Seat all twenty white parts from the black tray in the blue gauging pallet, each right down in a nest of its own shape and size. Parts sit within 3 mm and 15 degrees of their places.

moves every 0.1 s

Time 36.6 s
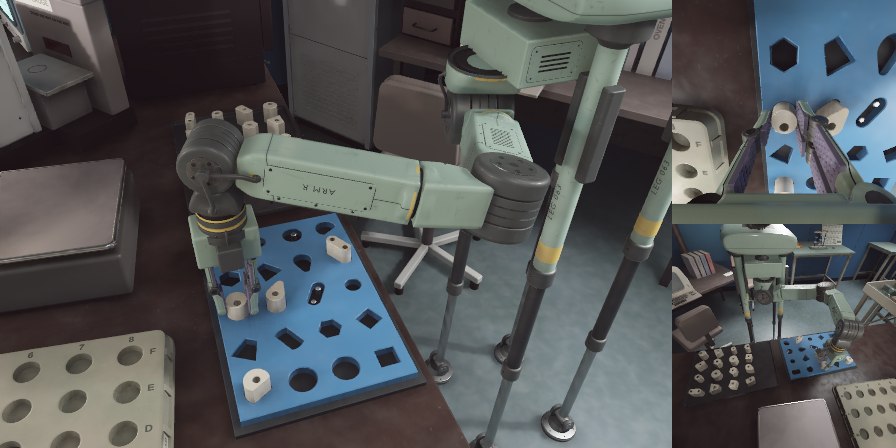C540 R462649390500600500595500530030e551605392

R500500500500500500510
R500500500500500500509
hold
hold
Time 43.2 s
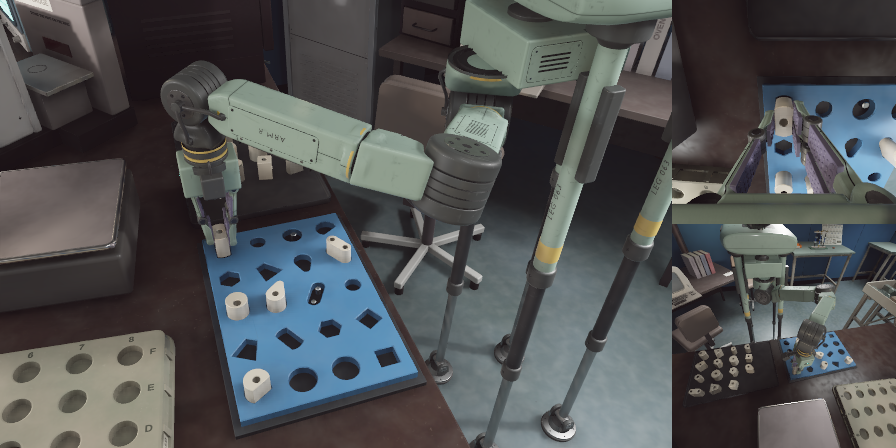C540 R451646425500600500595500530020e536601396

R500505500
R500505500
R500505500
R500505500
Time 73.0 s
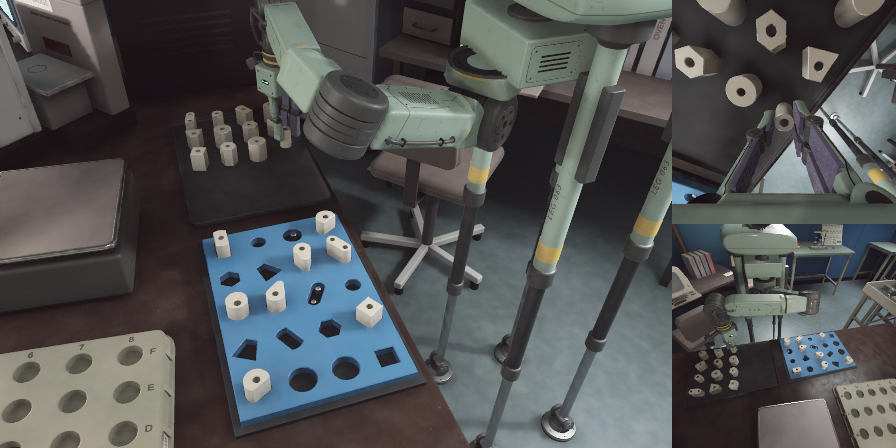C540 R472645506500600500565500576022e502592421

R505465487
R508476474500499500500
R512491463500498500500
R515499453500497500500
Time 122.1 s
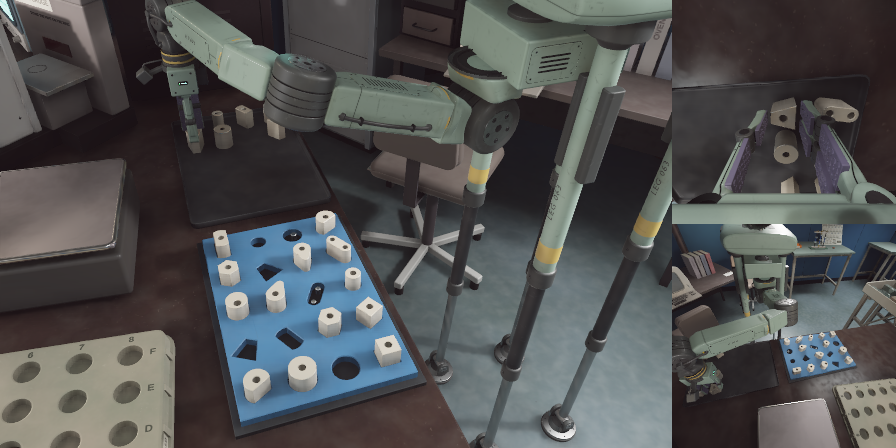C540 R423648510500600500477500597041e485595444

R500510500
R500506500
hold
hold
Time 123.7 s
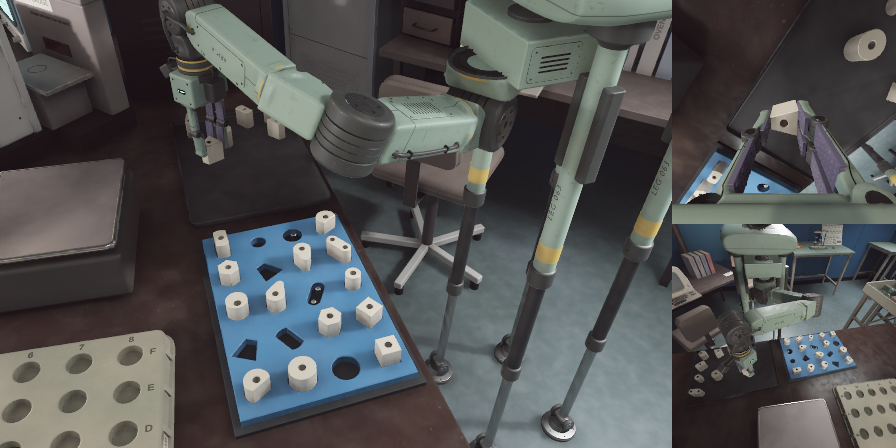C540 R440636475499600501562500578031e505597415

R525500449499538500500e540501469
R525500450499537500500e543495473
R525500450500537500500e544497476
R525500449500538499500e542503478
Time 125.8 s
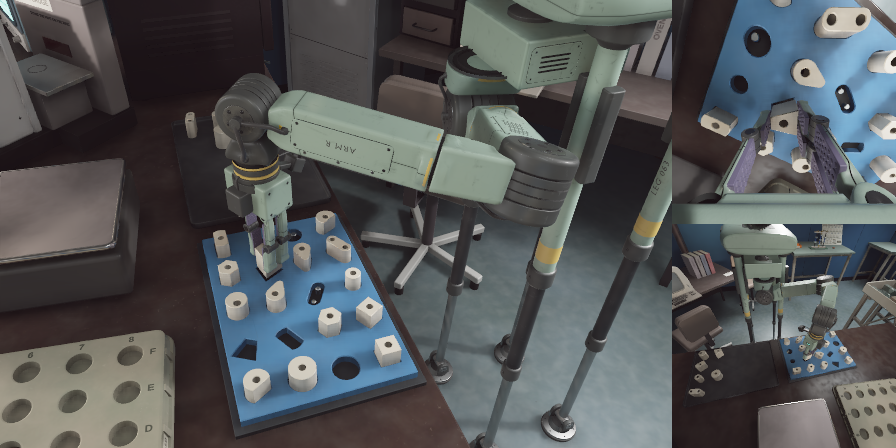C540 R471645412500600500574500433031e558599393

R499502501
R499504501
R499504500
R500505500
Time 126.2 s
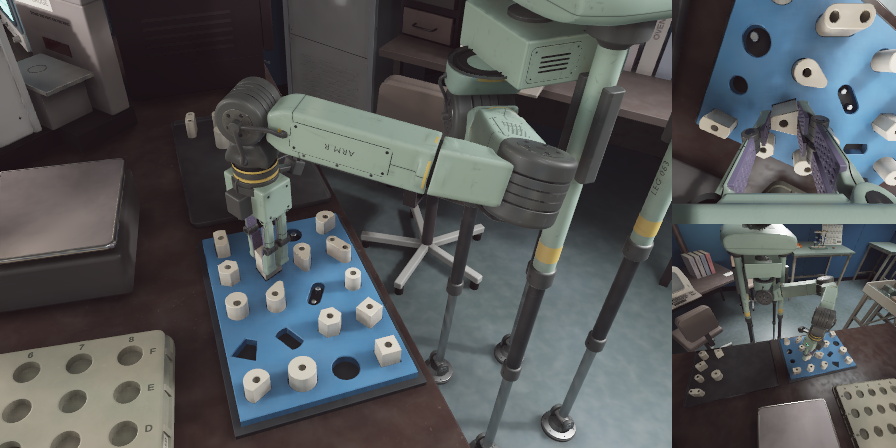C540 R471646412501600500574500433031e558600392

R500505500
R500505500
R500505500
R500505500
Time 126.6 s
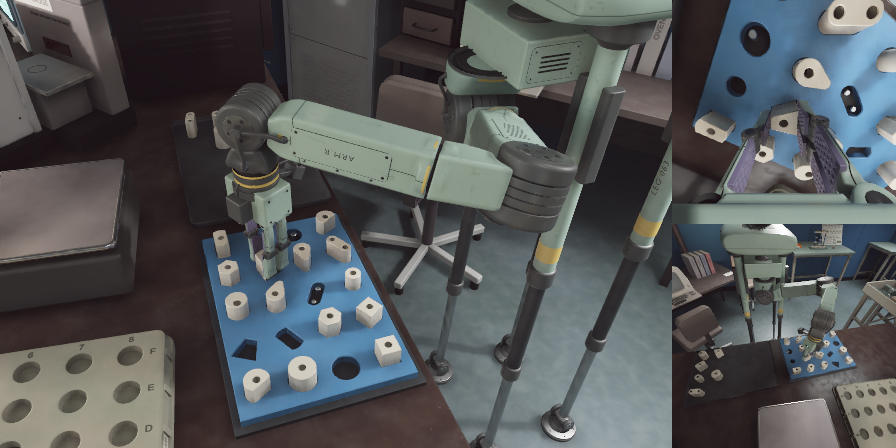C540 R471649412500600500574500433031e558601392

R500505500
R500504500
hold
hold
R500501500500500500510
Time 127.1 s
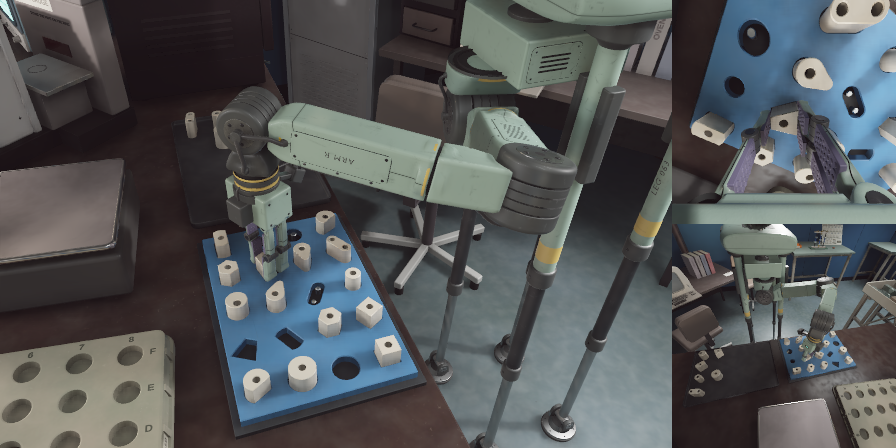C540 R471650412500600500574500433031e558601392

R500501500500500500507
hold
hold
R500493500
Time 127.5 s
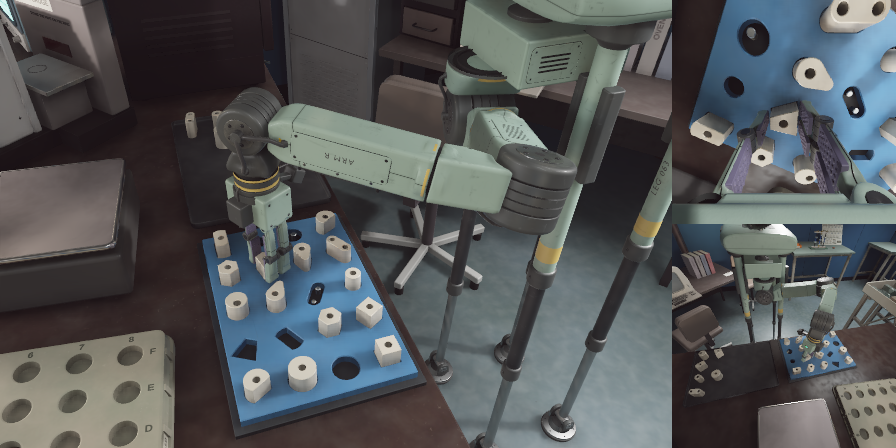C540 R471650412500600500574500433038e558601392

R500481500
R499474503
R497476510
R493484521500500500507
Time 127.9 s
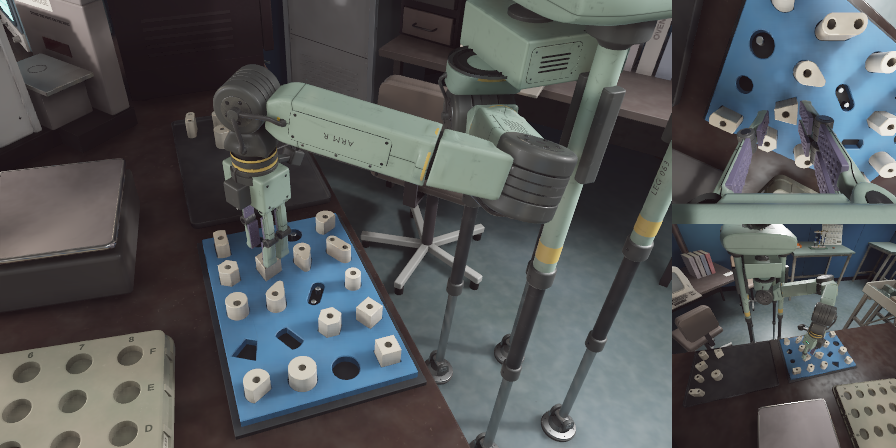C540 R470641414500600500574500433038e557597393

R489493533
R486499543
R484500549
R483500551
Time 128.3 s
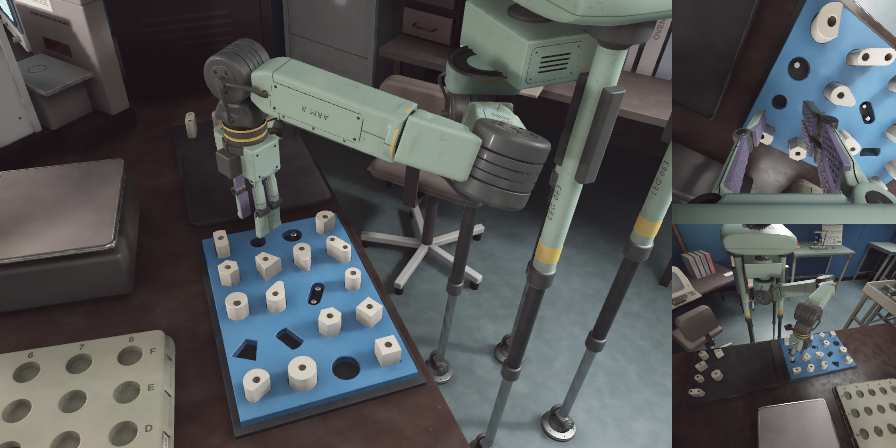C540 R465640430500600500574499433045e547594395

R482500553501499500500
R482500553e465488514
R483500552
R483500553
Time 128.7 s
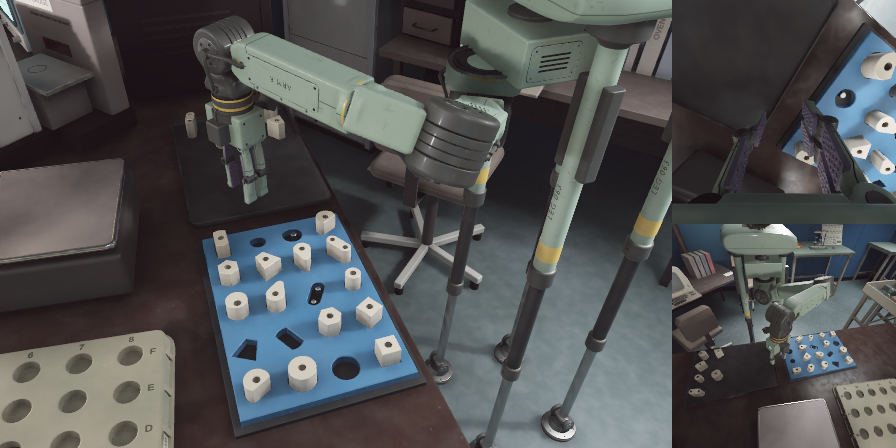C540 R458640452500600500575500433045e532589402

R483500552e459503518
R482500553500499500500e456508520
R482500553e457506524
R483500551e462499527
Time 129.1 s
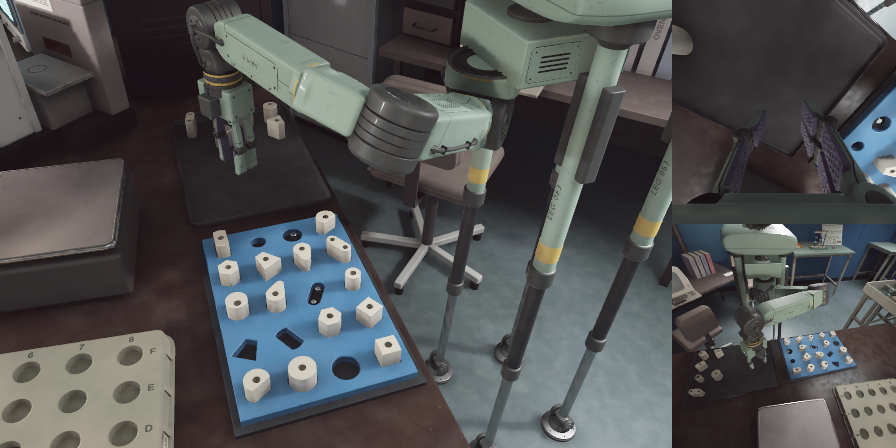C540 R451640473501600499575499434045e514590411

R483499552e464495531
R483500552501499501500
R483500552
R483500552
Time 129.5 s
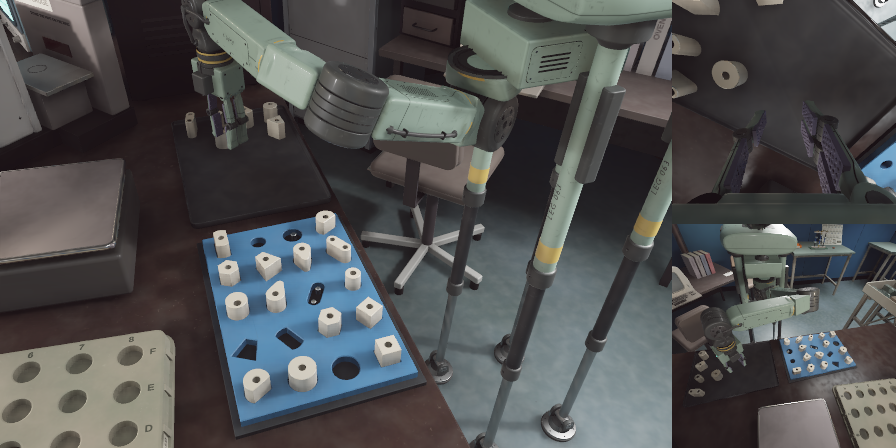C540 R444640495501600500576500435045e500589425

R484500550
R486503542
R490507530
R493510518
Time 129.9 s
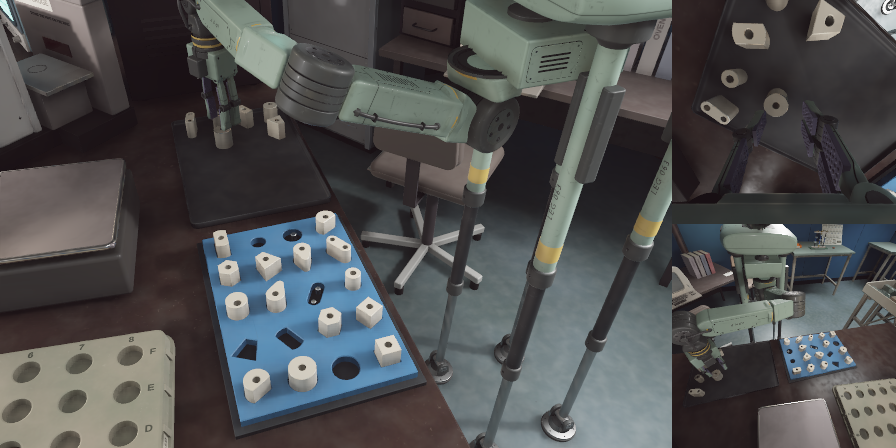C540 R439641512500600500576500435045e490589439

R497510508500499500500
R499507502
hold
hold
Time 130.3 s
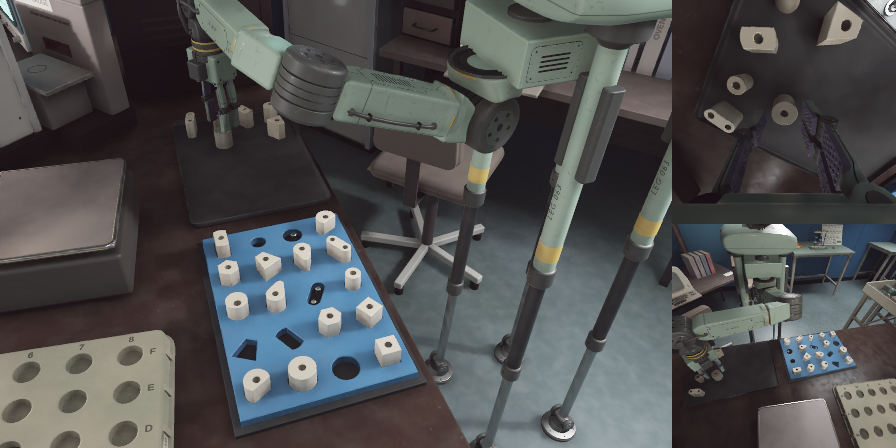C540 R438644515501600500576499435045e488590440

hold
R500507500
R500514500
R500517500
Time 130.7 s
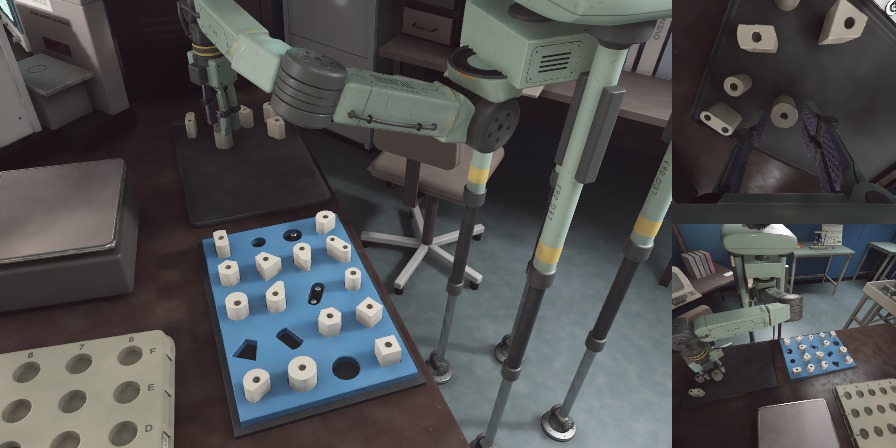C540 R438646515500600500576500435045e488591440

R500514500500500501483
R501509500
R500506500
hold
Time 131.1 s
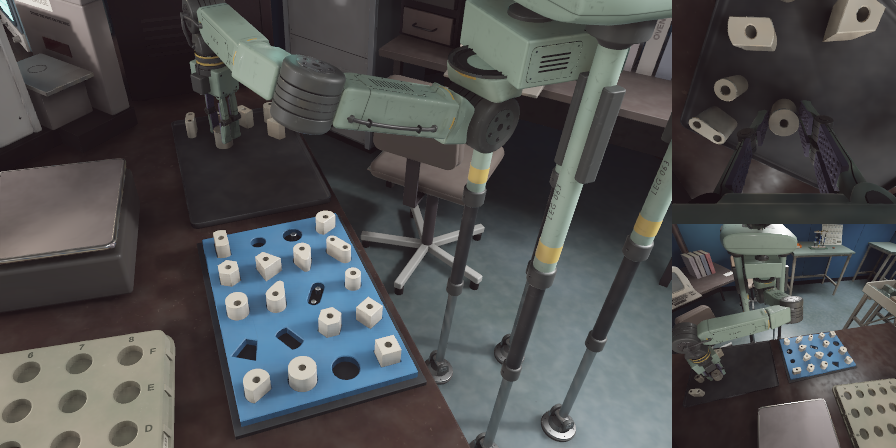C540 R438651515500600500576500435036e488593439

hold
hold
R500501500500500500492
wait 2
R500489500
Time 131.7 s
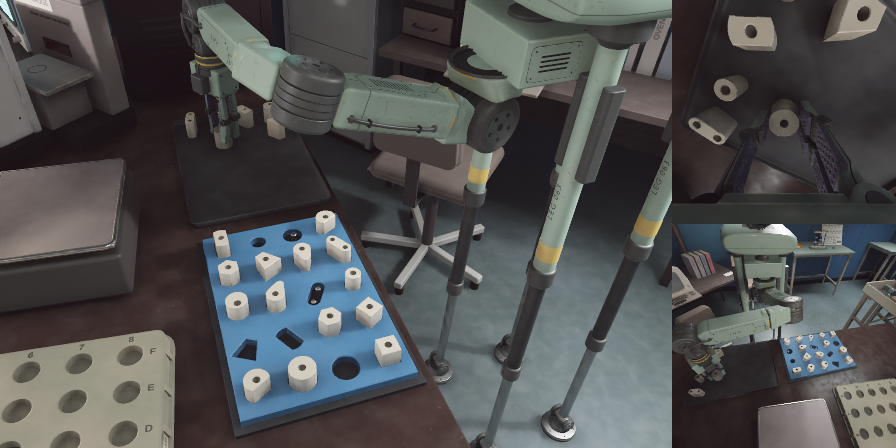C540 R438651515500600500576500435035e488593439

R500477499
R503466494
R506464486
R512475474500501499500e513501479
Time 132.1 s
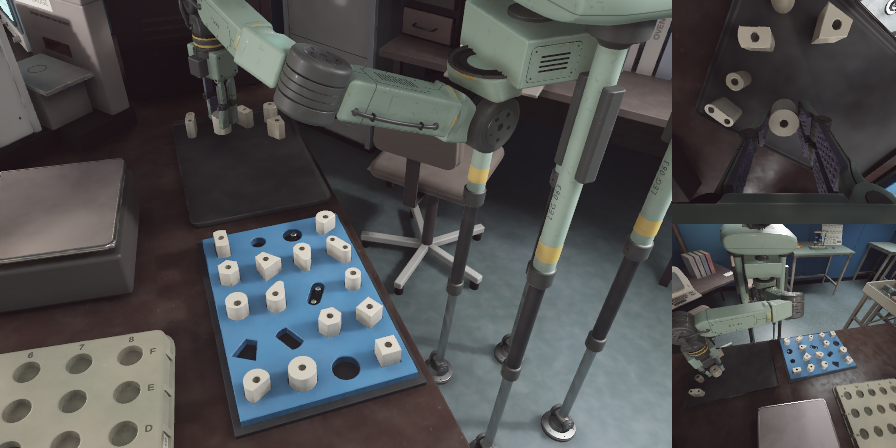C540 R439639512499600500576501435035e491588438

R517489462500501499500e517510467
R520499451
R522500447
R524501445
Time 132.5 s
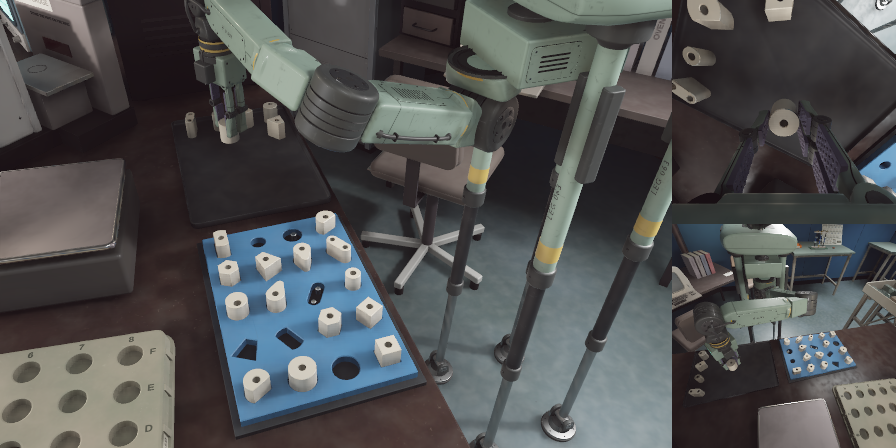C540 R447636494499600500576501435035e500591422

R524501446
R523500446e543501465
R523500447e546499469
R524500446500501500500
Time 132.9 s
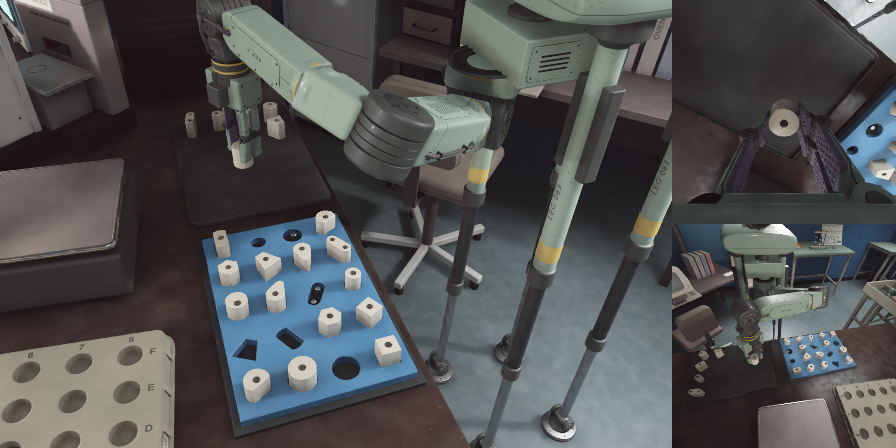C540 R456636472500600500576501435035e518592407

R524501445
R523500446
R523500447499500499500
R524500446e547503485
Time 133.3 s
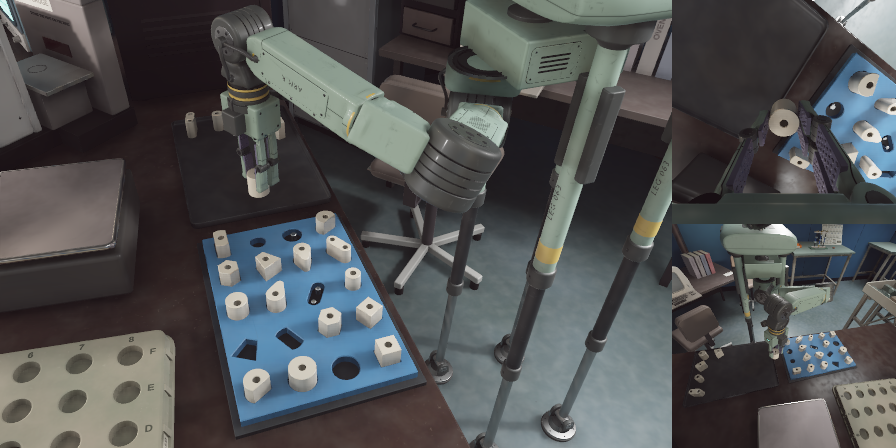C540 R466636449499600501575501434035e537597397

R523500447e546501489
R523500445e549496493
R523500446499501500500e547494497
R523500447e542498498
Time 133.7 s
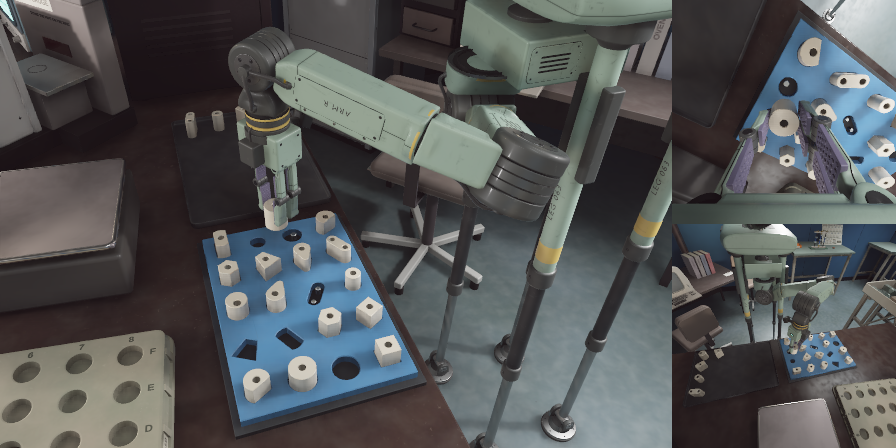C540 R475637427500600501575501434035e557597393

R524500446e539502499
R523500447e536496503
R524500445e534494505
R524500446e528501503
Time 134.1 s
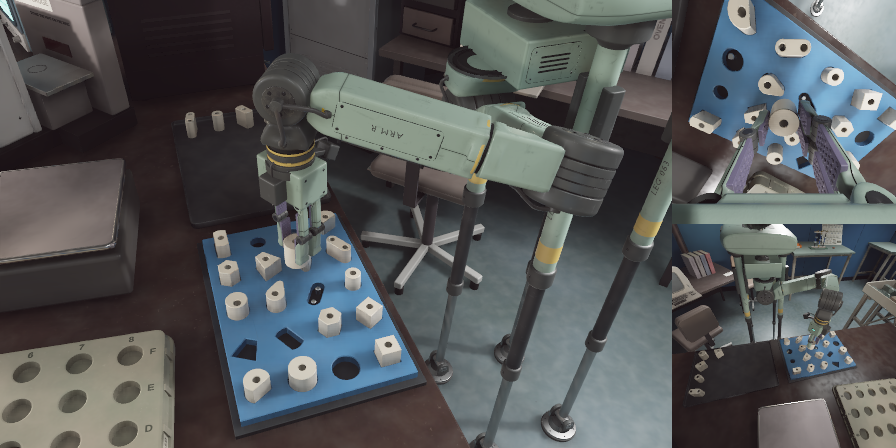C540 R485637405500600500575500433035e572596394

R523500447e523507501
R522501447e519505502
R523500448500501500500e518493506
R523500448e515492506
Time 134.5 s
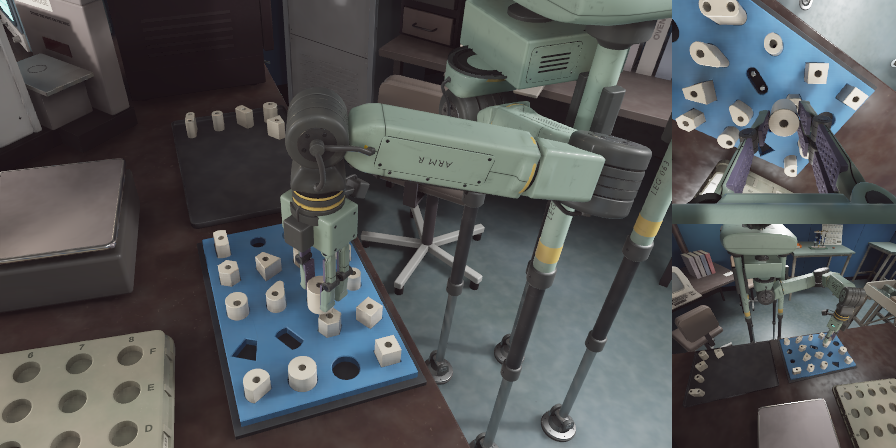C540 R494637383500600501574501433035e581597395

R521500453e509497503
R516506462
R510511475
R505515487
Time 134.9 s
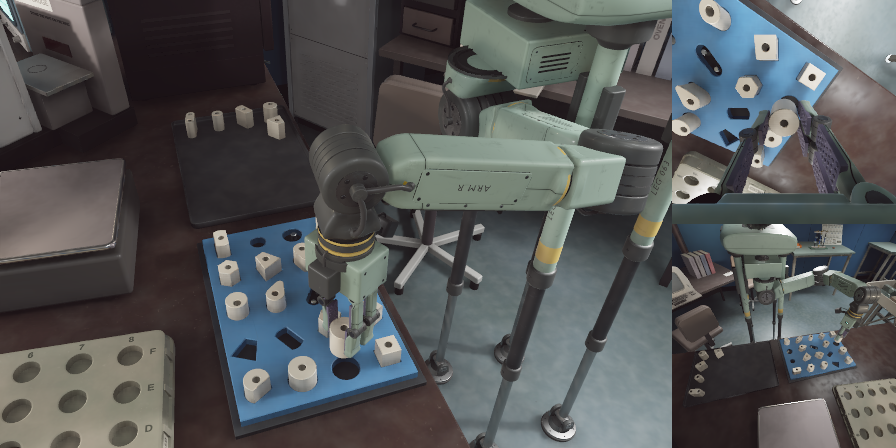C540 R501639367500600501574501433035e584598395

R501517496499500500500
R500515500
R500510500
R500504500
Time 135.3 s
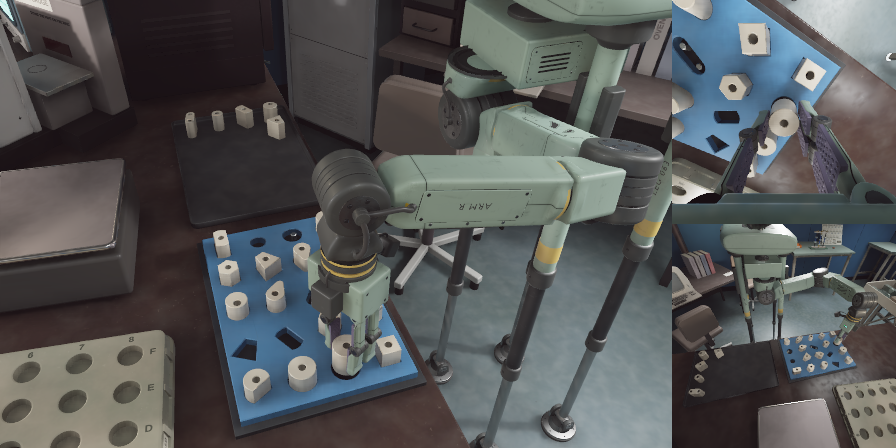C540 R501645365500600500574500433035e585601395

hold
hold
hold
R500502500
R499504500
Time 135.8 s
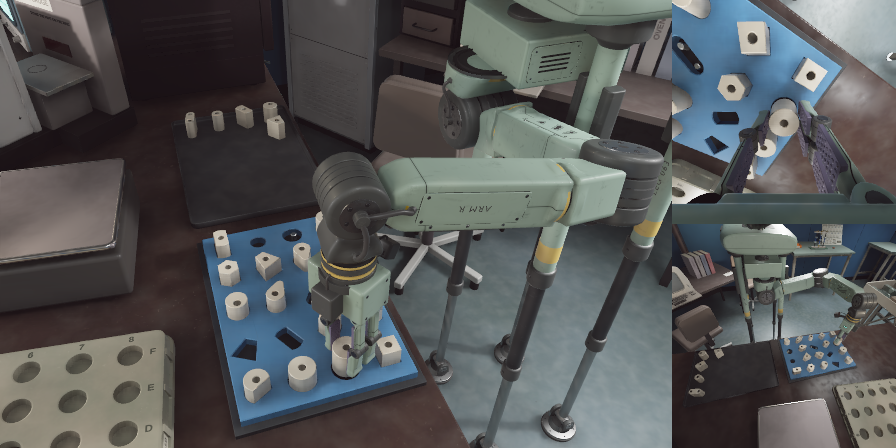C540 R501645365500600500574500433035e585601395

R500505500
R500505500
R500505500
R500505500
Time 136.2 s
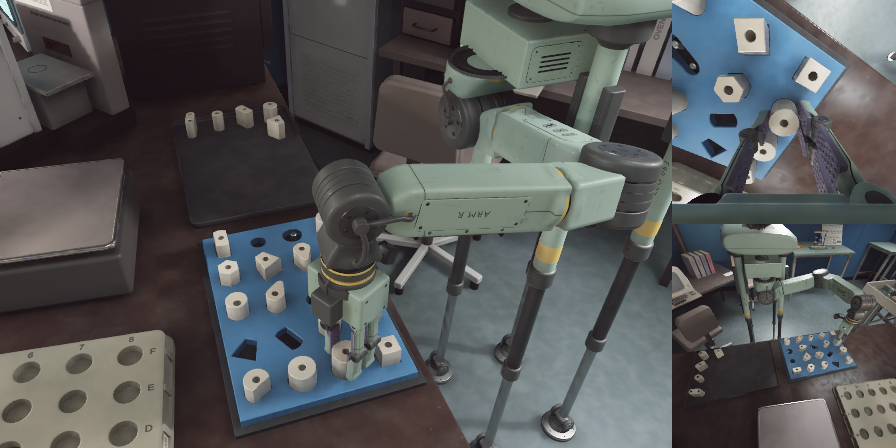C540 R501648366500600500574500433035e586602395

R500505500
R500505500
R500505500
R500504500
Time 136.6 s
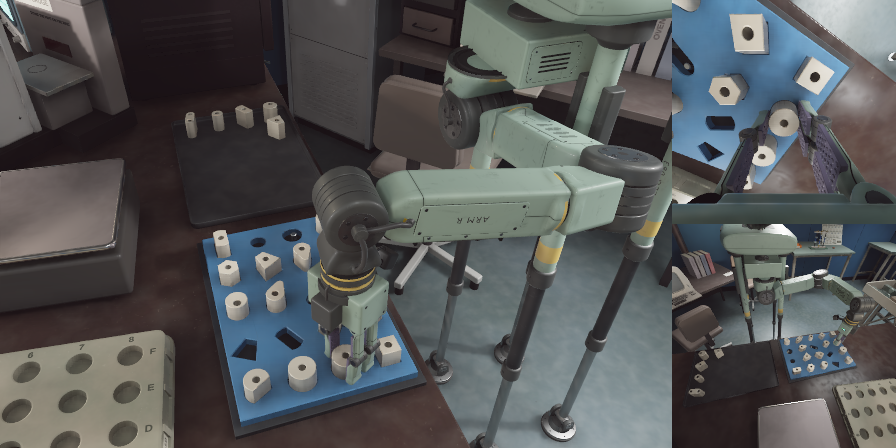C540 R501650365500600500574500433035e586603394

hold
R500502500
hold
hold
R500500500
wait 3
R500500500500500500510
R500500500500500500509
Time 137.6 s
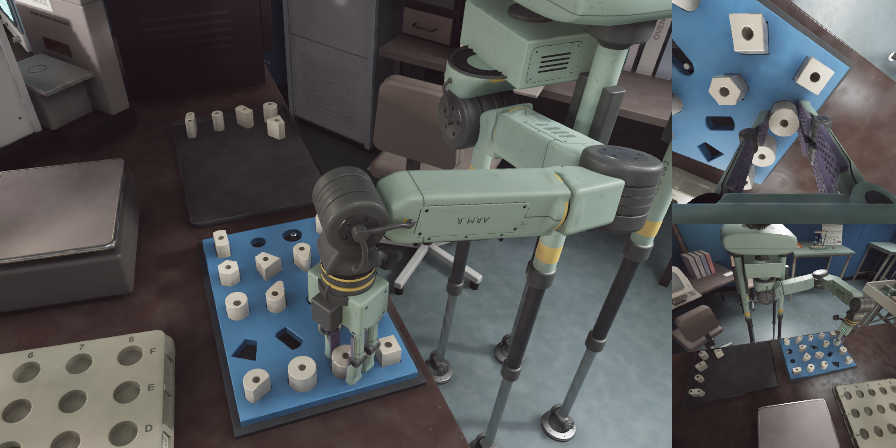C540 R501650365500600500574500433037e586603394

hold
hold
R500496500
R500485500
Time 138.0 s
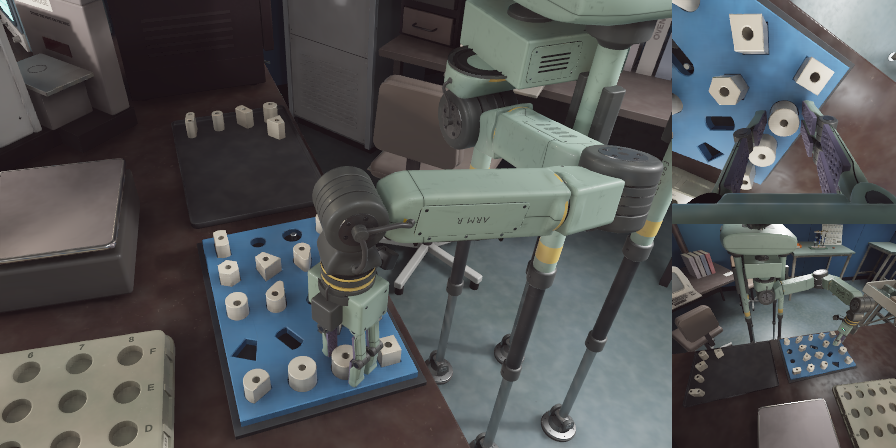C540 R501649365500600500574500433044e586603394

R499476502
R498476509
R496483520500501500497
R493492533
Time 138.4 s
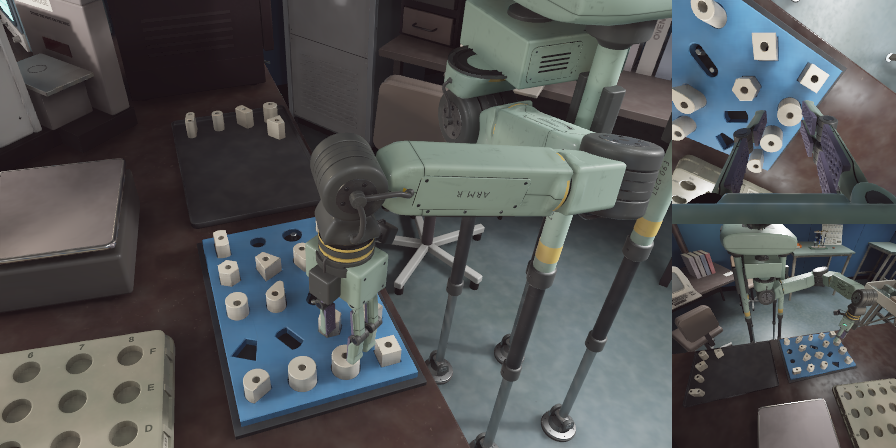C540 R500640369500600500574500432044e585599395

R490497544500501500500
R488499552500502500500
R487500555
R486500558501502500500
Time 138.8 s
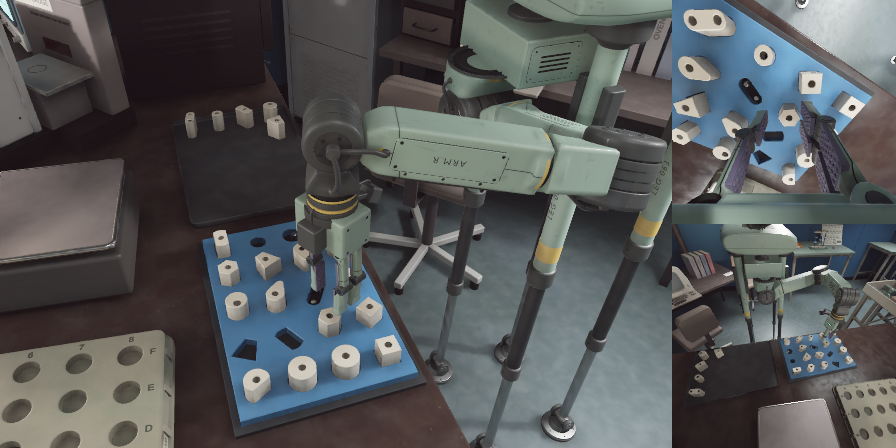C540 R496640389500600499572500431041e585596396

R486500558501502500500e488490500
R486500559501502500500e484487501
R487500558501502500500
R487500557501502500500
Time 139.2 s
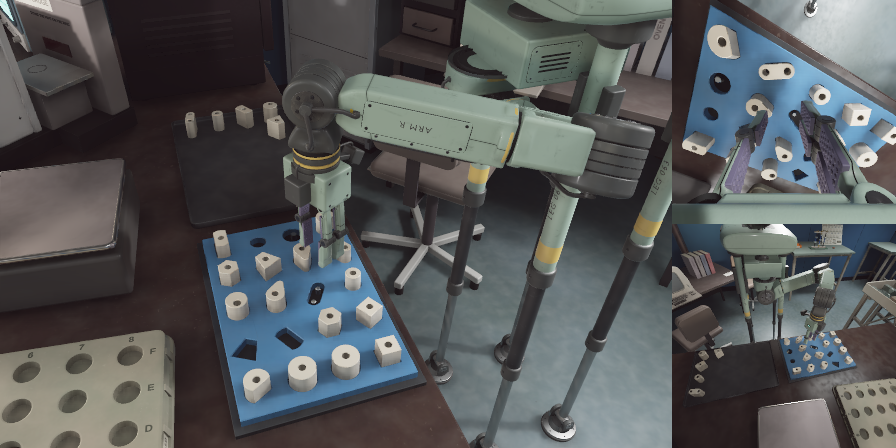C540 R491640413500600499570500429041e579592396

R486499557501502500500
R486500557501502500500e468493499
R486500558501502500500e460502496
R487500557501502500500e457501498
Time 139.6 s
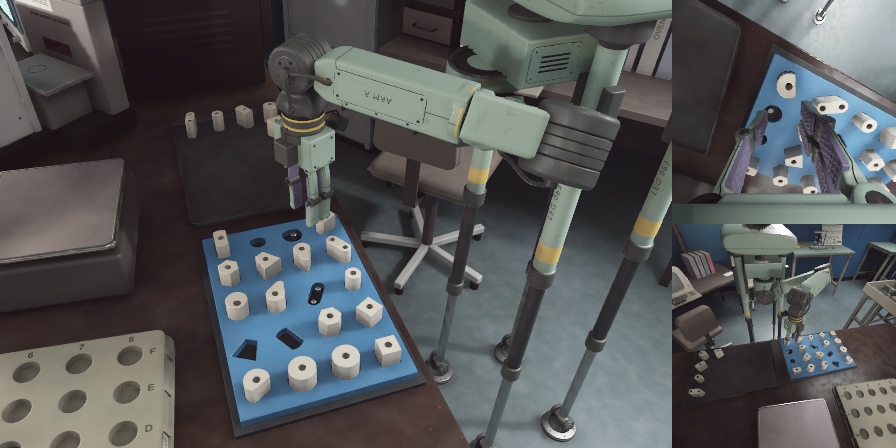C540 R486640436500600499568499427041e566589396

R486500558501502500500e451505499
R486500557501502500500e449501504
R487500557e447501508
R487500556501501500500e445503511
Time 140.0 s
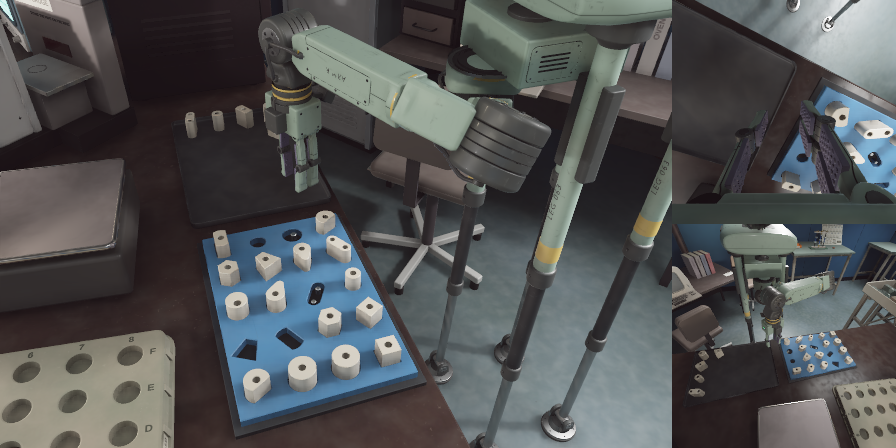C540 R481640460500600499567499425041e545589398

R487500558501502500500e444499517
R486500558501502500500e444497523
R487500557501502500500e444502526
R487500557501502500500e446502530
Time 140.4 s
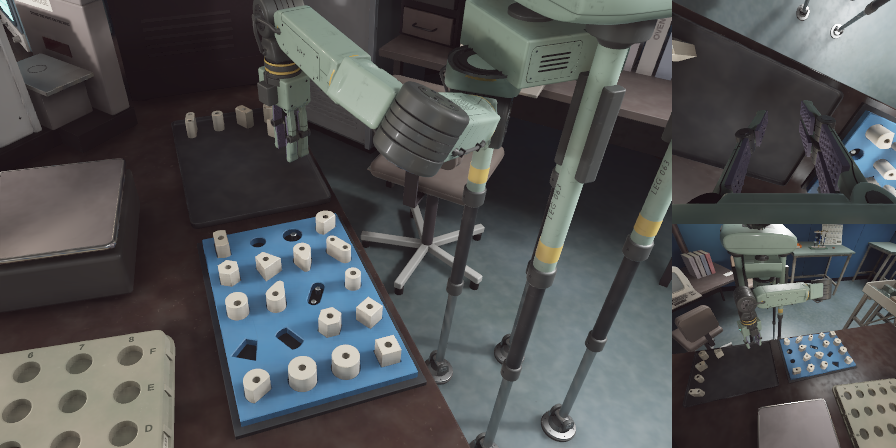C540 R475640484501600500565499424041e522589407

R487500557500502501500e445507534
R487499556500502501500e450506538
R487500557
R487501554501502500500
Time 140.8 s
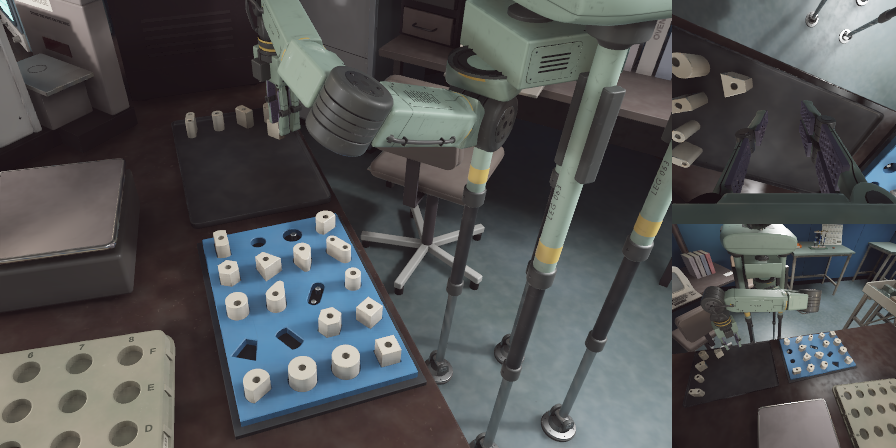C540 R470640507501600500563499422041e501590423

R489502547
R491506536
R494509522
R497509509
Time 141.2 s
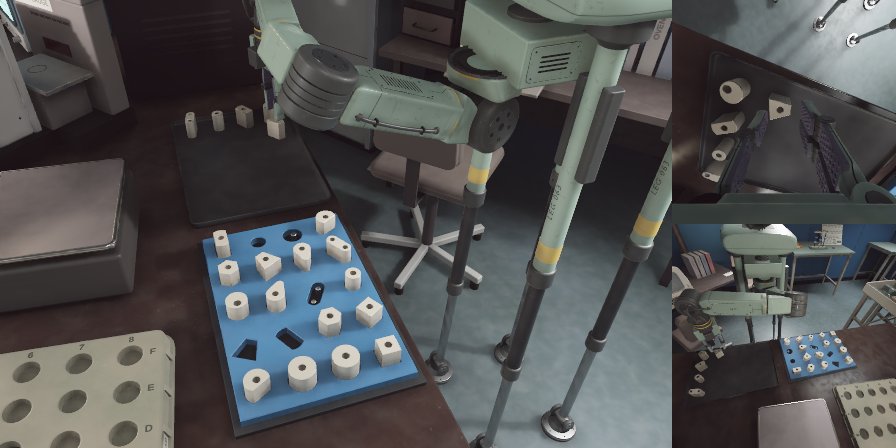C540 R467642523501600500562499421041e491589436

R499507503
R499504500
R500502500500501500500
R500500499
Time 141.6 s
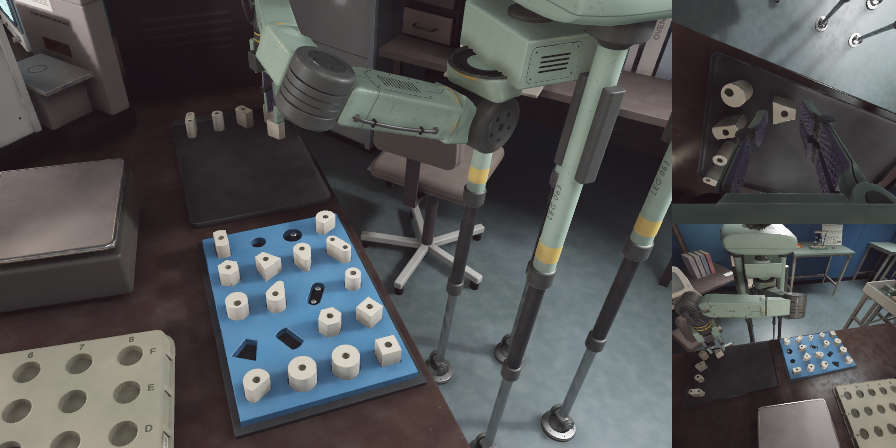C540 R467644524500600500561500421041e491590437

hold
R499502500
R499509500
R500515500
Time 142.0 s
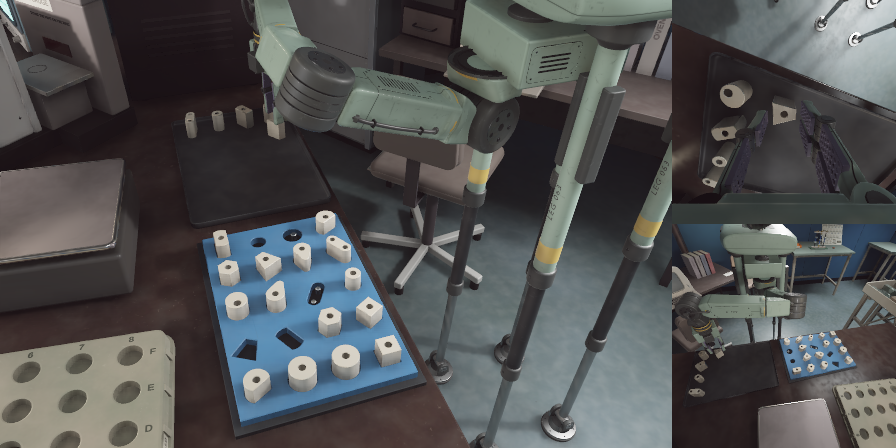C540 R466645524500600500561500421041e491590437

R501516500
R500513500500500501483
R500508500
R500504500
